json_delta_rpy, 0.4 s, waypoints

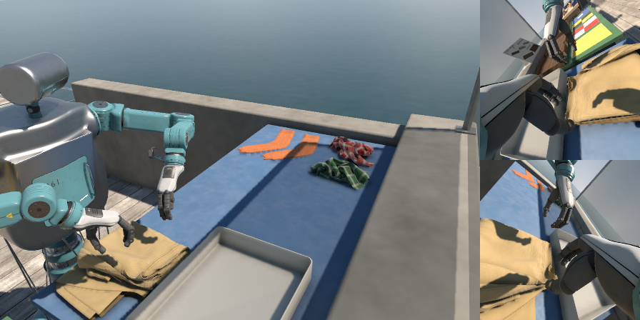R 526 -127 161, 5 10 -99, 57 82 11, 45, tips 15 17 124, 21 76 126, 4 77 125. L 544 66 151, 4 -10 -99, -46 88 -11, 45, tips 15 -17 124, 21 -77 125, 4 -77 125. Base. Camera 1167 -554 752, -45 77 -46, 87 50 -3

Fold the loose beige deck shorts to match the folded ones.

{"right": {"position": {"x": 12.6, "y": 8.2, "z": -62.1}, "rotation": {"roll": 0.9, "pitch": -1.6, "yaw": 19.4}, "thumb": {"thumb_x": 0.1, "thumb_y": -0.3, "thumb_z": 0.0}, "index": {"index_x": 0.0, "index_y": -0.4, "index_z": 0.0}, "middle": {"middle_x": 0.0, "middle_y": 0.1, "middle_z": 0.0}}, "left": {"position": {"x": 21.9, "y": -20.3, "z": -58.4}, "rotation": {"roll": -1.6, "pitch": -1.1, "yaw": -15.0}, "thumb": {"thumb_x": 0.1, "thumb_y": -0.2, "thumb_z": 0.0}, "index": {"index_x": 0.0, "index_y": 0.4, "index_z": 0.0}, "middle": {"middle_x": 0.0, "middle_y": -0.1, "middle_z": 0.0}}, "base": {"forward": -0.1, "left": 0.0, "turn_left": 0.0}}
